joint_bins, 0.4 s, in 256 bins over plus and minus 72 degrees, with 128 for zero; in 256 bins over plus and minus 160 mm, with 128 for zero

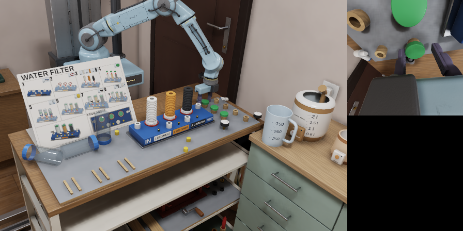R joints -40 56 -2 86 -9 44 25, 513 372 845, -1 0 -100, 1 -100 0, 50. Torso joints 567. Base. Camera 1547 -616 1584, -69 52 -51, 58 81 5

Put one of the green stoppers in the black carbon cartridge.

128 128 128 128 128 128 128 24 128 128 128 128
